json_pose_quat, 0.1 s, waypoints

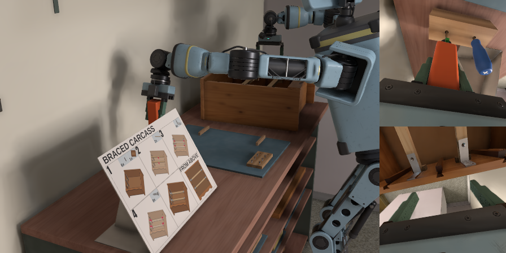R 499 -455 214, -2 0 -100, 100 4 -2, 110. L 624 507 194, 1 36 -93, -100 4 0, 42. Base. Camera -183 1805 750, 43 -83 -36, -89 -45 -2
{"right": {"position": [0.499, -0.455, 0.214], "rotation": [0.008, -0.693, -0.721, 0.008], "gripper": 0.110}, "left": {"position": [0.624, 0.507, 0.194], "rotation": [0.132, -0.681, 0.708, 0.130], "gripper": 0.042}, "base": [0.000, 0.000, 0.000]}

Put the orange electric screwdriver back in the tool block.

{"right": {"position": [0.499, -0.456, 0.215], "rotation": [0.009, -0.691, -0.723, 0.007]}, "left": {"position": [0.623, 0.506, 0.182], "rotation": [0.127, -0.681, 0.710, 0.125], "gripper": 0.032}}
